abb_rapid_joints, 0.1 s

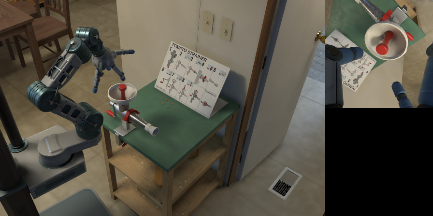R joints 10 -18 -44 110 -22 87 -66, 420 34 1163, 44 9 -89, -12 99 3, 84, tips 0 -52 158, 124 0 138, 0 52 158, -123 0 138. Torso joints 526. Base. Camera -154 -1085 2031, 45 60 -66, 80 -60 0
MoveAbsJ [10.0,-18.5,-43.8,110.2,-21.9,86.8,-66.1], vmax, fine, tool0;
g_MoveTo 84.3;
Set_thumb [0.0,-51.7,157.7];
Set_index [124.2,0.0,137.9];
Set_middle [0.0,51.6,157.6];
Set_ring [-123.3,0.0,138.4];
Set_torso [526.1];
Set_base [0.0,0.0,0.0];

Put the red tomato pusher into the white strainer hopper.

MoveAbsJ [10.3,-20.3,-43.0,108.1,-21.0,88.3,-65.7], vmax, fine, tool0;
g_MoveTo 84.8;
Set_thumb [0.0,-51.9,157.7];
Set_index [123.9,0.0,138.5];
Set_middle [0.0,51.9,157.6];
Set_ring [-123.0,0.0,138.6];
